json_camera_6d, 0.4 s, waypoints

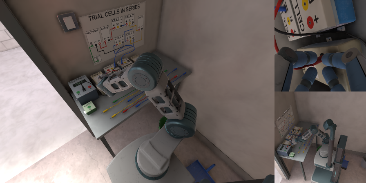R -222 -74 847, -28 -14 95, -55 84 -4, 20, tips 0 -21 158, 17 0 157, 0 18 157, -21 0 158. Base. Head -34 50. Camera 696, 0 -64 -77
{"arm": {"position": [-0.222, -0.074, 0.847], "rotation": [0.788, 0.529, 0.314, -0.546, 0.837, -0.038], "gripper": 0.020, "thumb": [0.000, -0.021, 0.158], "index": [0.017, 0.000, 0.157], "middle": [0.000, 0.018, 0.157], "ring": [-0.021, 0.000, 0.158]}, "base": [0.000, 0.000, 0.000], "head": [-0.592, 0.873]}

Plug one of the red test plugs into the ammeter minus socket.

{"arm": {"position": [-0.217, -0.071, 0.830], "rotation": [0.781, 0.542, 0.311, -0.556, 0.830, -0.047], "gripper": 0.024, "thumb": [0.000, -0.022, 0.157], "index": [0.023, 0.000, 0.158], "middle": [0.000, 0.021, 0.158], "ring": [-0.021, 0.000, 0.157]}, "base": [0.000, 0.000, 0.000], "head": [-0.592, 0.873]}
